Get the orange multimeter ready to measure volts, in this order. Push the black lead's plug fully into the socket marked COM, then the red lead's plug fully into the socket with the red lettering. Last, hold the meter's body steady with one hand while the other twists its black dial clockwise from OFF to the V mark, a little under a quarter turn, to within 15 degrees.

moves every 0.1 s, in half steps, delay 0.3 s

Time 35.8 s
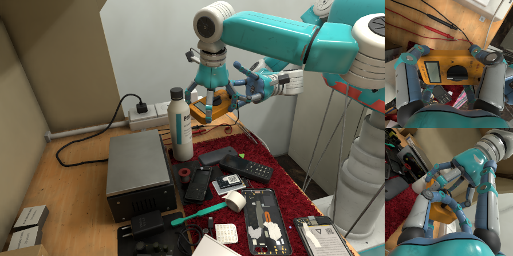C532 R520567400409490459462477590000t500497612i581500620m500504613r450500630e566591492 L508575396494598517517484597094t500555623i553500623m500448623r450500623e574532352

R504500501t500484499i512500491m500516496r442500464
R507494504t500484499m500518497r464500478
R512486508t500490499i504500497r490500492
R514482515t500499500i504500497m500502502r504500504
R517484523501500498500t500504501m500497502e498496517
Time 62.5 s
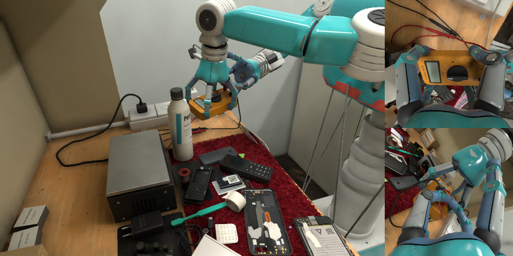C532 R518564406425507434434481573000t500495614i583500619m500506614r415500617e568588507 L508573397491599511523491597093t500554622i553500623m500448623r450500623e574530353

Rt500518482i496500502m500476475r504500502 Li452498486m499549484r550498482
Rt500519481m500475473r504500502 Li452498486m499549484r550498482
R499508502t500519480m500474472r504500502 Li452498486m499549484r550498482
Li452498486m499549484r550498482
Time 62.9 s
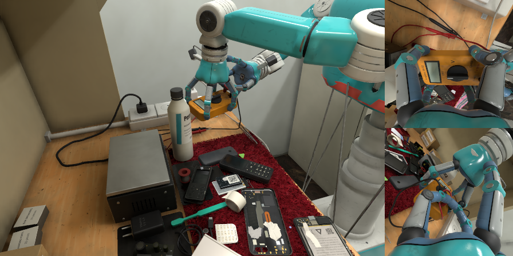C532 R518565406425506434434481573000t500497613i578500621m500505613r419500620e569588508 L508574397491599510523492597093t500554622i553500623m500448623r450500623e574530353

Rr502500501 Li452498486m499549484r550498482
Ri507500496r506500502 Li452498486m499549484r550498482
Ri513500492r506500502 Li452498486m499549484r550498482
Ri513500492r517500506 Li452498486m499549484r550498482
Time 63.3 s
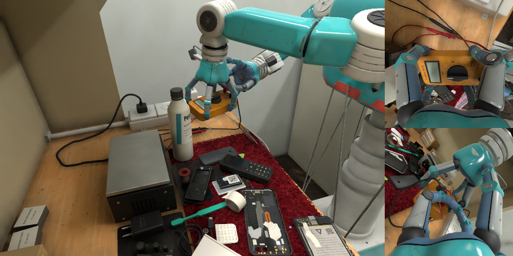C532 R518565406425506434434481573000t500497613i576500622m500505612r423500621e569588508 L508574397490599510523492597093t500554623i553500623m500448623r450500623e574530353

Ri511500492r517500505 Li452498486m499549484r550498482
Rr518500504 Li452498486m499549484r550498482
Rr518500503 Li452498486m499549484r550498482
Rr518500501 Li452498486m498549484r550498482
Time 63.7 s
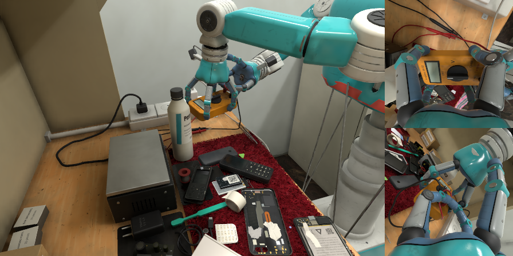C532 R518565406425506434434481573000t500497613i588500615m500505612r434500625e569588508 L508574397490599510523492597093t500554623i553500623m500448623r450500623e574530353

Rr518500500 Li452498486m498549484r550498482
Rr518500500 Li452498486m498549484r550498482
Rr518500500 Li452498486m498549484r550498482
Li452498486m498549484r550498482
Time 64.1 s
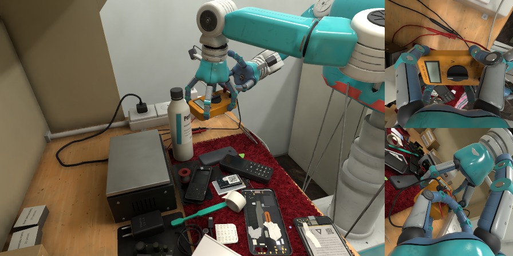C532 R518565406425507434434481573000t500497613i592500611m500505612r449500628e569588508 L508574397490599510523492597093t500554622i553500623m500448623r450500623e574530353

Li452498486m498549484r550498482
Rr515500499 Li452498486m498549484r550498482
Rr502500499 Li452498486m498549484r550498482
Rr512500499 Li452498486m498549484r550498482
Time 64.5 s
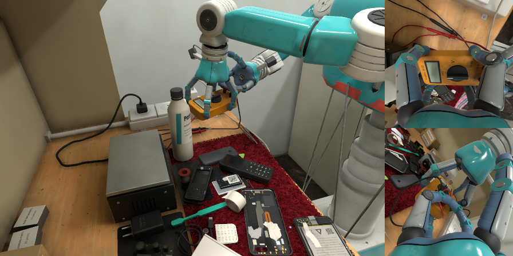C532 R518566406425507434434481573000t500497613i592500611m500505612r453500629e569588508 L508573397490599510523492597093t500554622i553500623m500448623r450500623e574530353

Li452498486m498549484r550498482
Rr512500500 Li452498486m498549484r549498482
Li452498486m498549484r549498482
Li452498486m498549484r549498482
Rr511500499 Li452498486m498549484r550498482
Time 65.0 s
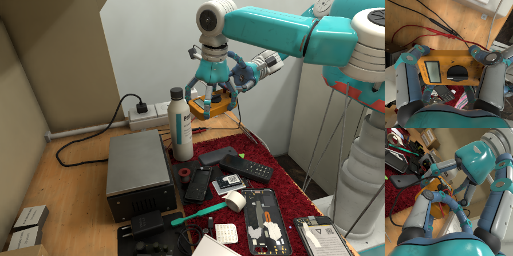C532 R518566406425507434434481573000t500497613i592500611m500505612r453500628e569588508 L508573397491599511523492597093t500554622i553500623m500448623r450500623e574530353

Li452498486m498549484r550498482
Li452498486m498549484r549498482
Li452498486m498549484r549498482
Rr511500500 Li452498486m498549484r549498482
Li452498486m498549484r549498482
Li452498486m498549484r549498482
Rt500508491i502500499m500484486r477500496 Li452498486m498549484r549498482
R502500501t500488498m500509498r442500470 Li452498486m498549484r549498482
R503498500t500487498m500511498r444500469 Li452498486m498549484r549498482
R504496501t500487498i502500498m500511498r471500481e495494503 Li452498486m498549484r550498482
R504492501t500494500m500509500r497500497 Li452498486m498549484r549498482
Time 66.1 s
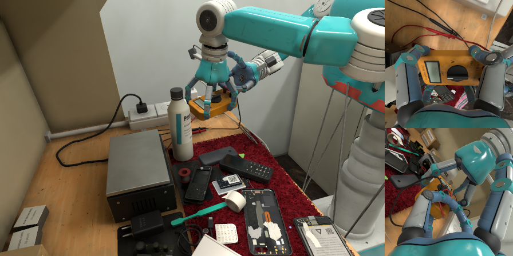C532 R518566406425507434434481573000t500496612i594500610m500505612r443500628e569588508 L508574397491599511523492597093t500554622i553500623m500448623r450500623e574530353

R509488502t500500501m500502501r502500502 Li452498486m498549484r550498482
R510486503t500503501m500498501r501500501 Li452497486m498549484r550498482
R515488510t500503501 Li452497486m498549484r550498482
R523488517i500500501r498500498 Li452497486m498549484r549498482
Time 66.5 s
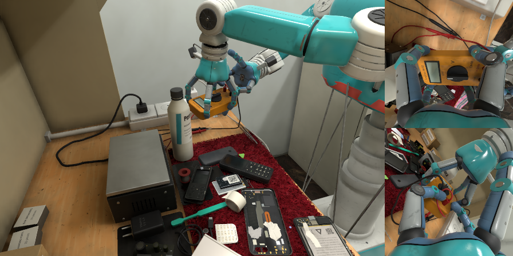C532 R518565406425508434434481573020t500483610i595500609m500516610r404500609e568587508 L508573397491599511523491597093t500554622i553500623m500448623r449500623e574530353

R530490523t500501500m500498500 Li452497486m498549484r549498482
R535490527t500501500 Li452497486m498549484r550498482
R535490527e513498527 Li452497486m498549484r550498482
R530492523 Li452497486m498549484r550498482
